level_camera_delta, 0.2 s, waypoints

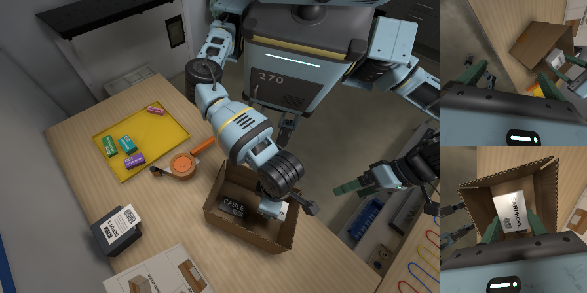R 148 573 149, 12 99 -5, -40 0 -91, 54. L 371 537 176, -47 88 -6, -88 -47 -11, 108. Base. Camera 782, 0 85 52, 100 0 0

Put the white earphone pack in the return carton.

R498558499500500500495 L499501500500501500500 B500500500
